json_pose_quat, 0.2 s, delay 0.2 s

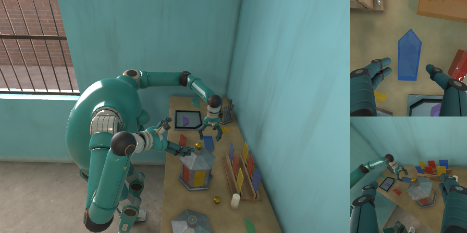R 344 -323 1157, 67 66 -34, 52 -75 -41, 126, tips 0 -75 146, 12 74 147, -12 74 147. L 530 37 877, -1 -1 -100, -100 -1 1, 73, tips 0 46 145, 12 -45 147, -12 -44 147. Base. Camera 332 -951 1627, 0 85 -53, 100 1 2
{"right": {"position": [0.344, -0.323, 1.157], "rotation": [0.329, -0.809, -0.131, -0.469], "gripper": 0.126, "thumb": [0.000, -0.075, 0.146], "index": [0.012, 0.074, 0.147], "middle": [-0.012, 0.074, 0.147]}, "left": {"position": [0.530, 0.037, 0.877], "rotation": [0.008, 0.712, -0.702, -0.002], "gripper": 0.073, "thumb": [0.000, 0.046, 0.145], "index": [0.012, -0.045, 0.147], "middle": [-0.012, -0.044, 0.147]}, "base": [0.000, 0.000, 0.000]}

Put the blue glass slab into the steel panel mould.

{"right": {"rotation": [0.329, -0.809, -0.132, -0.469]}, "left": {"position": [0.530, 0.037, 0.871], "gripper": 0.074, "middle": [-0.012, -0.045, 0.147]}}
